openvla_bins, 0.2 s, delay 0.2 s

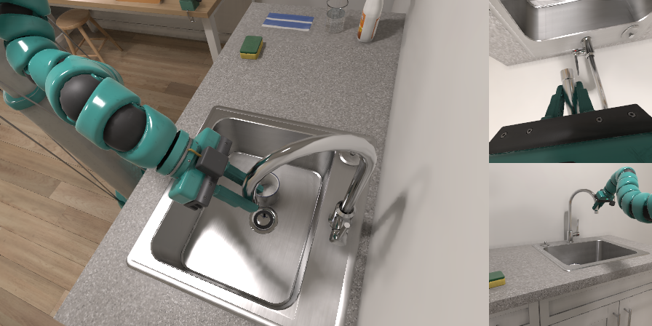R 12 55 439, 79 48 38, 29 -83 47, 23. Camera 813, -13 -52 -84

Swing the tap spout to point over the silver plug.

128 113 138 131 134 139 44
